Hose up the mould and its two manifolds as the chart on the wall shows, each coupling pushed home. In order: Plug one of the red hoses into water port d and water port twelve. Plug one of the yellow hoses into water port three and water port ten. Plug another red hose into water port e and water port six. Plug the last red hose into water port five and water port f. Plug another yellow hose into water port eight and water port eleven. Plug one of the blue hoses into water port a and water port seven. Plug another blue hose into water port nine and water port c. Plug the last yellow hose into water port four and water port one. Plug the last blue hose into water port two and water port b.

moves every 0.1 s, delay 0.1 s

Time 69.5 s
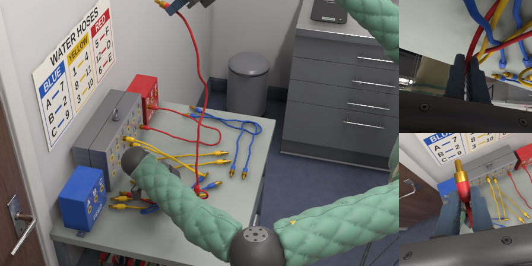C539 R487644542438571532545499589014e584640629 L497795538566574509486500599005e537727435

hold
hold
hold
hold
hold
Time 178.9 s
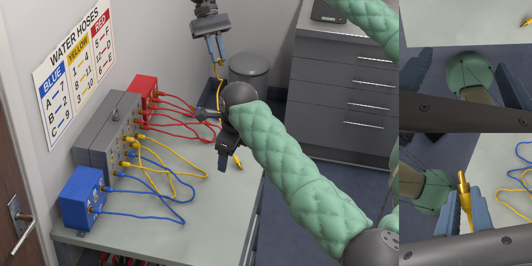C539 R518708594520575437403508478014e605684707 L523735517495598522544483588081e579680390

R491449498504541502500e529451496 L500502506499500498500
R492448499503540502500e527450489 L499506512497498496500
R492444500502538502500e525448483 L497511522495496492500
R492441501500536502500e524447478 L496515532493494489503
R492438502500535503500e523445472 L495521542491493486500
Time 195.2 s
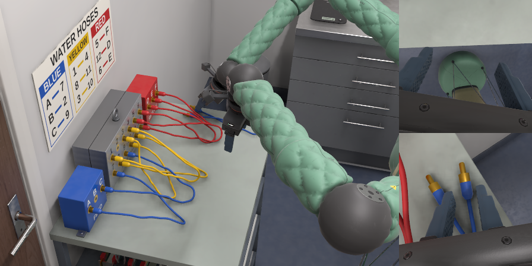C539 R505801661457585531558500581028e617703721 L528735537495598522545483588081e571668405

R497506504
R499502501
R500499500
hold
R501498500500500500472
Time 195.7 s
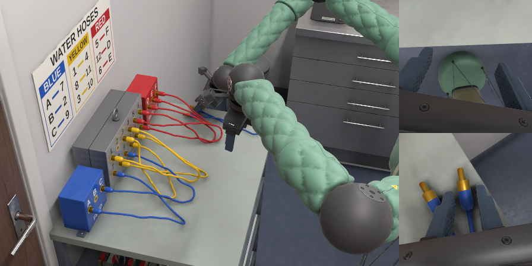C539 R503806663457585531558500581028e616708721 L528735537495598522545483588081e571668405

hold
hold
R501499499
hold
hold
hold
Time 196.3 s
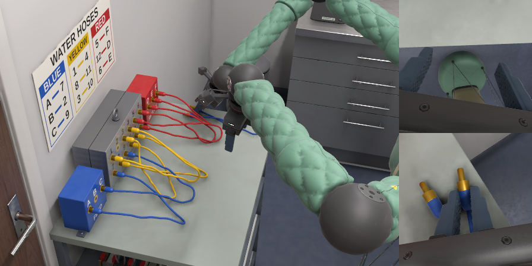C539 R503806663457585531558500581014e616708721 L528735537495598522545483588081e571668405

hold
R501494500
R501487500
R501475500
R501464500501500501500e502486499
R500453500503500505500e504481499
R499445500507500509500e504483499
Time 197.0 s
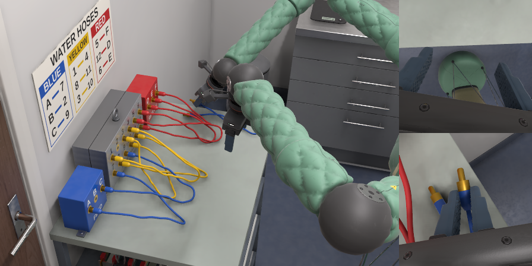C539 R503799663457585531558500581014e618704722 L528735537495598522545483588081e571668405

R498442502512501517500e505486500
R497442502516501523500e502487498
R497439501518500525500e501486497
R498437498516500522500e499487496
R499434494512500516500e500483496
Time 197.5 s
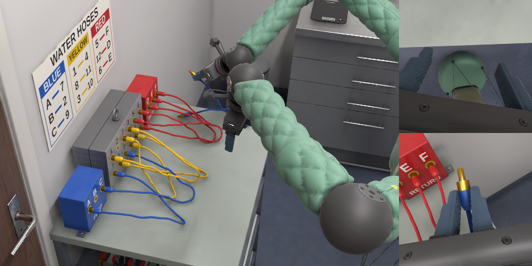C539 R501767664434558547558500581014e623695723 L528735537495598522545483588081e571668405

R501431490507499510500e501476493
R502430487502499503500e504471493
R503430483498499497500e503470491
R504431479494500491500e500469488
R505433475491500487500e497468485
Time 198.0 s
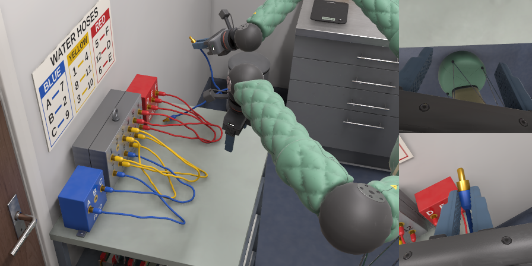C539 R501731659426543552557500582014e627681720 L528735537495598522545483588081e571668405

R505434472489499484500e493467481
R506436471488499483500e491468479
R507437471489499485500e488470476
R507438472492499488500e486472475
R506438473495499492500e486473474
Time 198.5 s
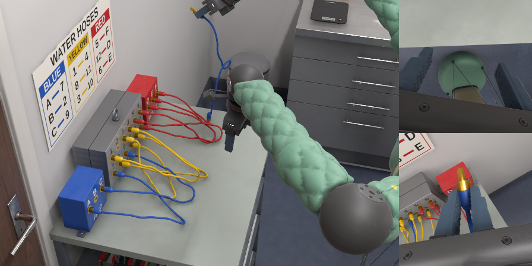C539 R504696644441570540556500583014e627663711 L528735537495598522545483588081e571668405

R505441474497499495500e487475474 L501499501
R504441475e488475474 L500502504499499498500
R503440476500500501500e489475473 L498506509497497495500
R503444478501500502500e491477474 L495514518494494491500
R504446477501500502500e491477472 L492521527491492486503
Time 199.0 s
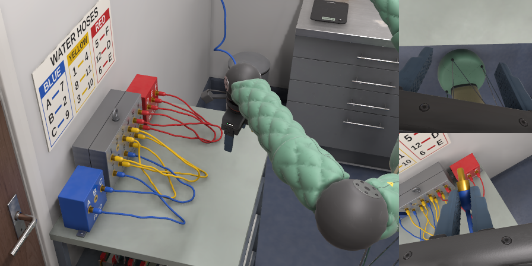C539 R505665630446577535555500584014e623648698 L528736538498598520542483589081e568667408

R504459475501499502500e489481474 L490525534490489482500
R504476472e488486477 L489528538490487479504
R505499469501500501500 L489529540491487477500
R505518468 L489529541492487477500
R505533472 L489528540494486477500e464532559
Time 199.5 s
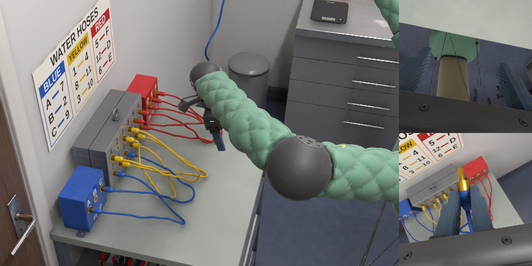C539 R507648615444575536554500584014e620638686 L522751556530595505518489598085e549668438

R504540479 L489527541495486476504e467538556
R504543489 L488526542497486476500e470545552
R503543495e487516505 L488527543498485476500
R502540499e488516506 L489524540499486478500
R502533500e488515505 L491519534500488482500
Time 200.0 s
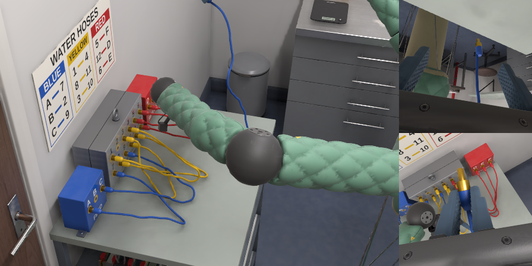C539 R508670606444574537554500584014e615642686 L515766578567574510489496599089e534687464

R503522499e490513503 L494513523501491488500
R503513498e491510501 L497507513502494492500
R502505497 L499502505501497496500
hold
R501499499
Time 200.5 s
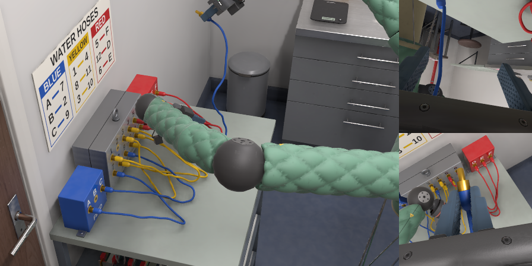C539 R508682606444574536554500584014e613646688 L511773590579557521474500597089e529701474

hold
hold
hold
hold
hold
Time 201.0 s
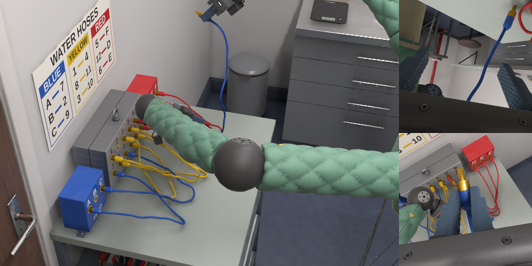C539 R508682606444574536554500584014e613646688 L511773590579557521474500597089e529701474

hold
hold
hold
hold
hold
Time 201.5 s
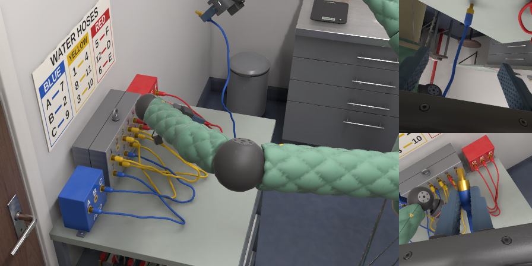C539 R508682606444574536554500584014e613646688 L511773590579557521474500597089e529701474

hold
hold
hold
L505504500501499499494
L510511501501498498476
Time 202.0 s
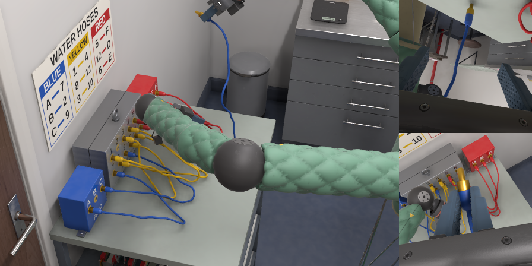C539 R508682606444574536554500584014e613646688 L511773590579557521474500597089e529701474

L516520502501497495500
L521528504502496494481
L524533505503495493500e496533500
L525533505503495493494
L526527506502496495500
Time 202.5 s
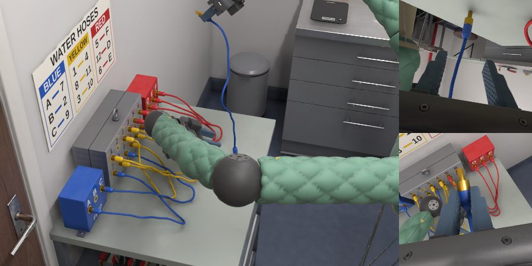C539 R508682606444574536554500584014e613646688 L520786592582549528468500595047e528711471

L527523507501497497500
L525516508e498515508
L523512508e498512510
L519508507e498511510
L514506504e499508507
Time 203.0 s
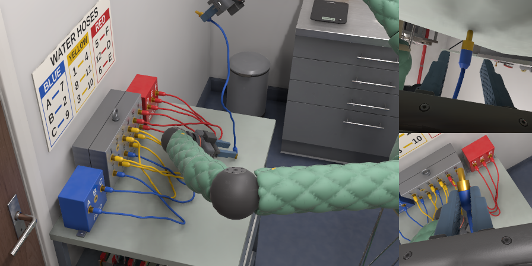C539 R508682606444574536554500584014e613646688 L532797595584544532464500593041e527719470

hold
L503500500
hold
L501499499500500500460
hold
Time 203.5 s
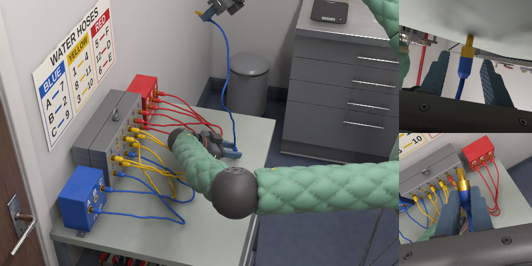C539 R508682606444574536554500584014e613647688 L536799597584545532464500593041e527720471

hold
hold
hold
hold
L501492499500501502500
L500484498499502505500
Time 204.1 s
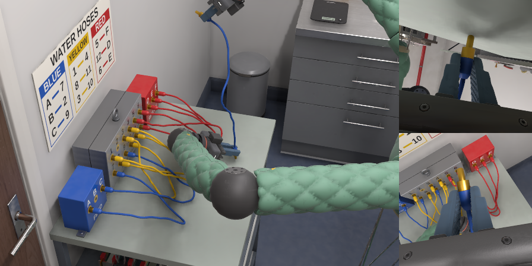C539 R508682606444574536554500584014e613647688 L536799597584545532464500593015e527720471

L495474494497504509500
L490467488495505513500e503461505
L481462480494506517500e506451502
R501499499 L473462472494507520500e509450498
R500506497500499500500 L465466466494508521500e511455495
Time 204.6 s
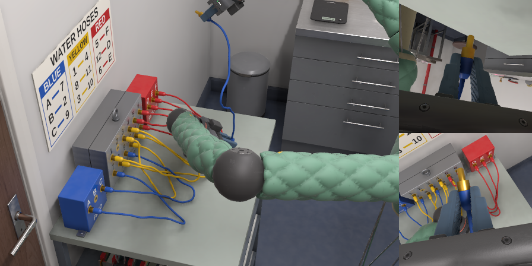C539 R508682606444574536554500584014e613646688 L531786593575561523471499596015e529701470

R497515494499498499500 L460469461495509522500e512459493
R493529491499497498500 L456474459495509523500e513463491
R491541488498496497500 L455479459495509524500e513469490
R489553485498495497500 L452484457496509525500e513473488
R487561483498494496500 L450488456497509526500e512481483
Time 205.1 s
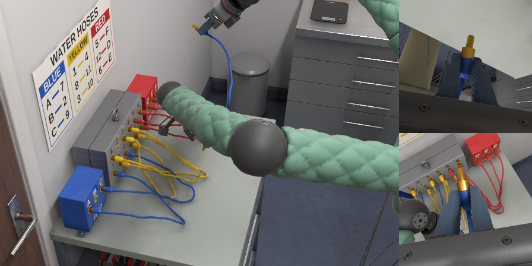C539 R505694603445577533551500586014e608651689 L510772573547588507486499599015e537678462

R485562482498493496500 L450493456498510527500e507499474
R482561481498493496500 L450498456499510527500
R478556478498494496500e465532485 L450503456500509527500e505510470
R473555476498494496500e463532479 L449507457501509527500e504519466
R468551473498495497500e462533474 L451514459502510526500e503525466
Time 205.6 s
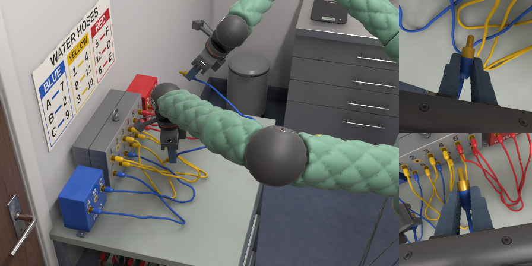C539 R495727594448582524541500591014e593665685 L482769550501600500504500600015e544672446

R464549472498495497500e461535470 L452519461503510525500e501537464
R463547472499495497500e462535468 L455522465503508524500e500540467
R463548473499495497500e463537466 L458526469504507522500e499536475
R464546474499495497500e466538466 L462526479503507519500
R465542479498495498500e470538468 L468524489503505514500e492534497
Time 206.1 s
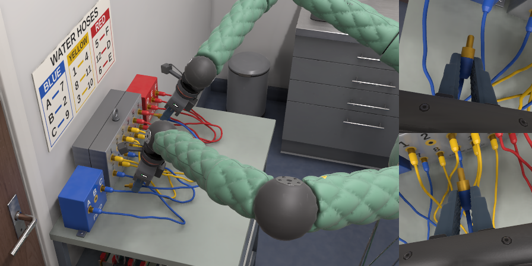C539 R476754579452586517532499595014e575681670 L457779530459591509520499598015e547686426

R468537486498496499500e475536471 L474520499502503509500e489539501
R470532492499497499500e479534474 L480517503501502506500e488534506
R475524499e484528479 L487512504501502504500e489521510
R481517503500499500500 L493507503
R487510504 L498502502
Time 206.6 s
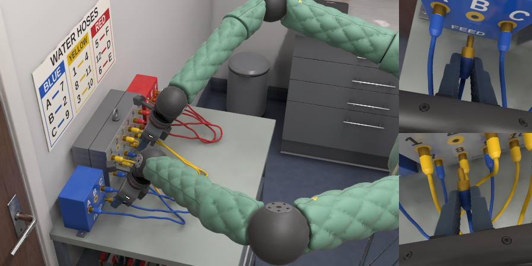C539 R458775571454588513526500596014e565695658 L443790528446583514526500597015e545699424

R493505503 L501500501500500501500
hold
R500499501
hold
hold
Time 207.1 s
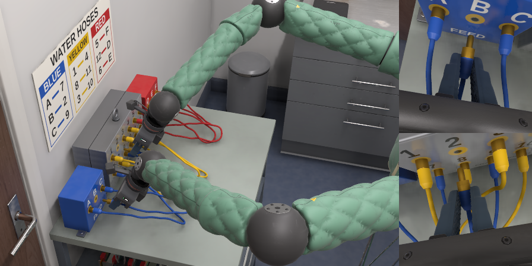C539 R454778572454588513526500597014e563699657 L442791528445582515526500597015e544700425

hold
hold
R502498502 L502497502
R502498503 L502497503
hold
hold
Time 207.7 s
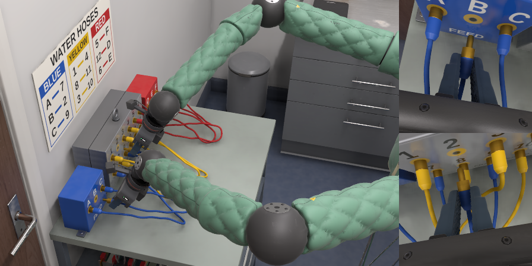C539 R454778573454588513526500597014e563699657 L442791529445582515526500597015e544700425

hold
R497498501 L497498501
R492498503 L492498503
R489499504 L489498504
R488499504 L488499505
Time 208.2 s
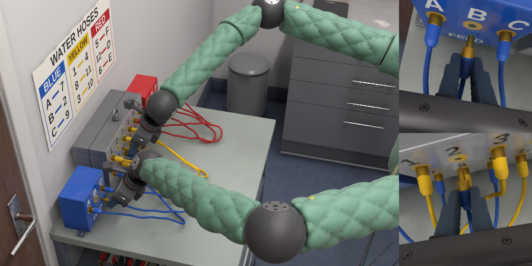C539 R451778573454588513526500597014e563699656 L439791529445582515526500597015e544700426

R490498504 L490498504
R494497503e495508490 L494497503
R497497502500499500500e495506490
L499497502
hold
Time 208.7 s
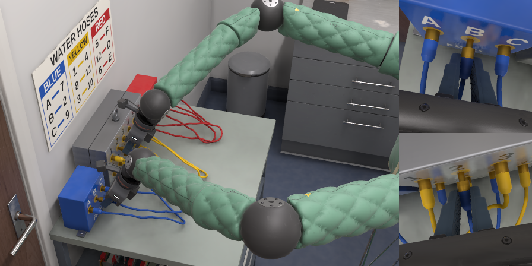C539 R448779574455589512525499597014e562701654 L436791530445582515526500597015e542701430

hold
L499497502500500501500
R497498502 L498497502
R494498503 L495497503
R490498503 L491497504
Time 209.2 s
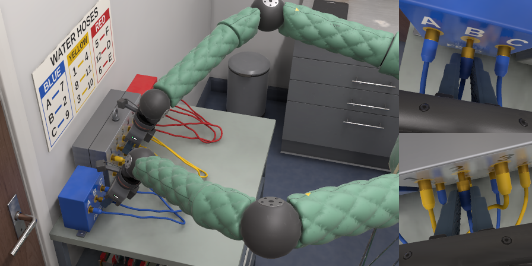C539 R448779574455589512525499597014e562701654 L436791530445583514526500597015e542701430

R488497504 L488497505
R487498504 L488497505
R484498505 L485497505
R483499505 L484497505
hold
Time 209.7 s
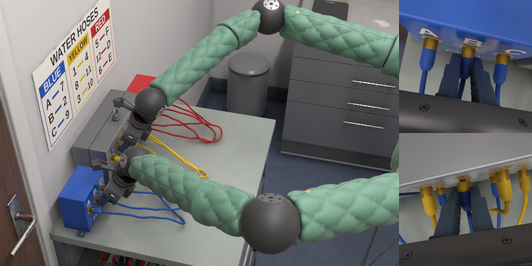C539 R445778575457590513526499597014e561703652 L433791531447584514526500597015e540702433

hold
hold
R497499502500500502500 L496498502501500502500
R503498500500500500500 L503498500500500500500
R504498500 L504498500
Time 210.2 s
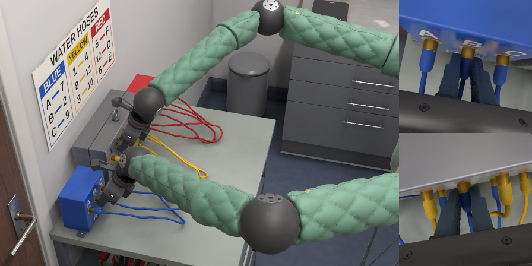C539 R445778575458590513526499597014e560703651 L433791531447584514526500597015e540702433

R504498500500500501516 L504498501500500500516
L503498501
hold
R504498501500500500500
L503496500
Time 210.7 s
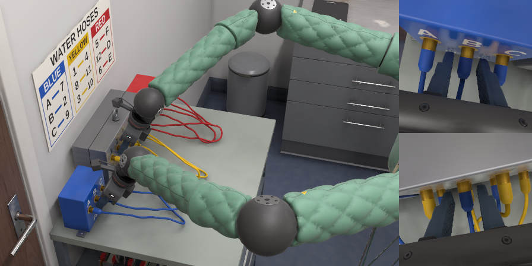C539 R445778575457590513526499597030e561702653 L433791531447584514526500597031e540701432

R504493500 L505494500
R506489499e497500493 L507490499e498499505
R510481498e499495495 L512482498
R514473498500500500506e501492498 L517474496500500500506
R520467498e503490502 L522468493
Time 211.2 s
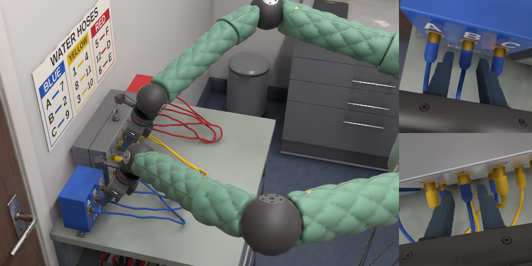C539 R448773574458590513526499597030e562698654 L437786530447584514526500597031e542698430

R525464499500500500520e506486506 L525465489500500500519
R531462502e509483511 L528463485
R534463504500500500515e511483513 L529464482500500500515
R537463505e512483514 L530463479
R537464505500500499511e513483514 L531465479499500499512
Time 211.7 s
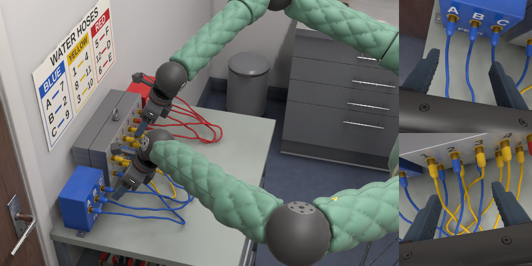C539 R461756574457589513526498597065e569686661 L449770523447583514526500597065e552690416

R534468505 L528468481
R530473505500500500504 L524472484500500500504
R521480504 L517480488
R513487502 L511487493
R506494502 L505494498
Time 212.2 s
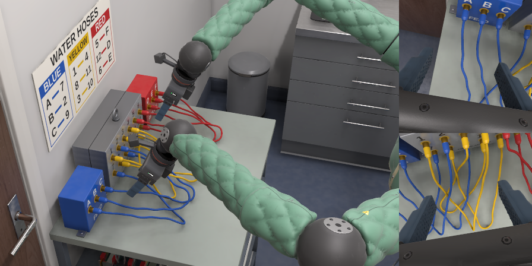C539 R478740576457589513526498597080e577677670 L463754513447583514526500597081e563686403

R503498502 L502497500
hold
hold
hold
hold
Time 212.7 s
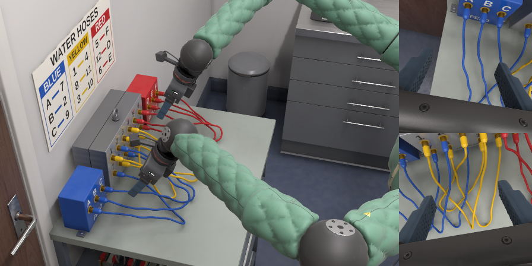C539 R478740577457589513526498597080e578676671 L463753512447584514526500597081e564686402

R502499500
hold
hold
hold
hold
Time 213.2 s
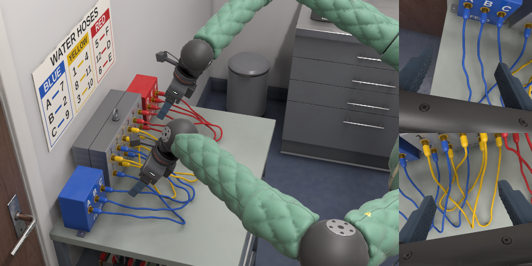C539 R479740576457589513526498597080e578676671 L463753512447584514526500597081e564686402

hold
hold
hold
hold
hold
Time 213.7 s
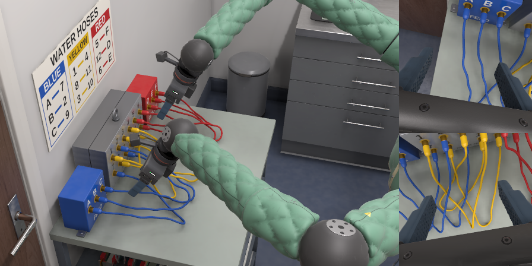C539 R479740576457589513526498597080e578676671 L463753512447584514526500597081e564686402

done
